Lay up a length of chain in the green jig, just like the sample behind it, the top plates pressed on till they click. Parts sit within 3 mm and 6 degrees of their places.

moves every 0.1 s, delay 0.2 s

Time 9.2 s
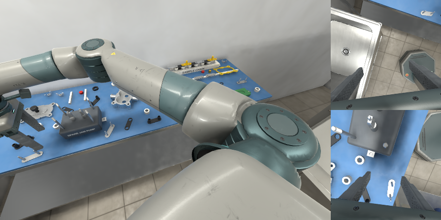C549 R374619317501600500546500411090e455548341 L347563220500600500572500570128e378499140 E456549

R502465500
R501470500
R502480499
R502488500
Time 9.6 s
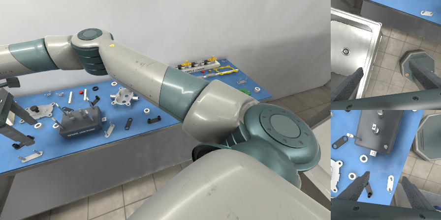C549 R373609317501600500546500411090e456541341 L347563220500600500572500570128e378499141 E456549

hold
hold
hold
R500501498500500501460
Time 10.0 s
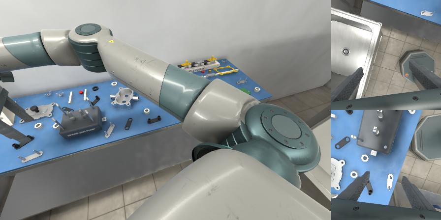C549 R374606317501600500546500411090e456540340 L347563220500600500572500570128e378499140 E456549

R498504496500500501460
R493512489500499500460
R487520481500499500479
R481529473500498500500
R478533470
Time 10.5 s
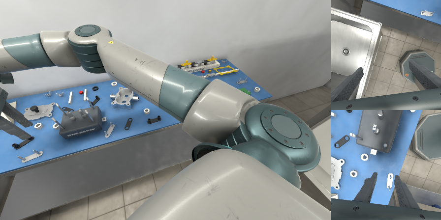C549 R372609315500600500546500411037e453542337 L347563220500600500572500570128e378499140 E456549

R481532473500498501500
R486528479
R493519488
R498512494
